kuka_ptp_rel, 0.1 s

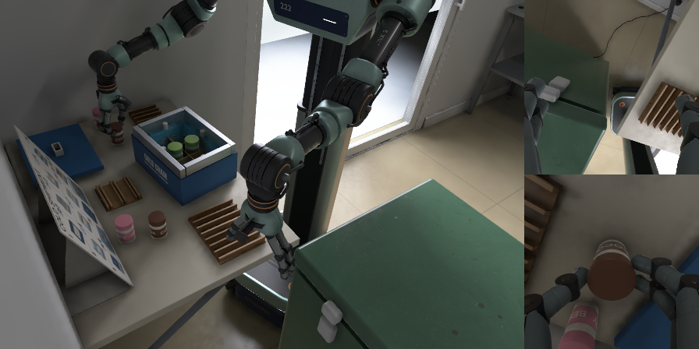R joints 6 39 67 39 -78 -28, 416 -533 921, 0 0 -100, 97 24 0, 42, tips 0 -31 146, 12 28 147, -12 28 147. L joints 50 0 47 0 -97 90, 656 237 1086, 0 0 -100, 0 -100 0, 126, tips 0 75 145, 12 -74 147, -12 -74 147. Torso joints 942. Base. Camera 1144 537 1806, -64 -40 -66, -58 81 7

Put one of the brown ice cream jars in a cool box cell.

R: GRIP(24.6)
R: SET_thumb({thumb_x 0.0, thumb_y 4.5, thumb_z -1.0})
R: SET_index({index_x 0.0, index_y -3.1, index_z -0.5})
R: SET_middle({middle_x 0.0, middle_y -3.1, middle_z -0.6})
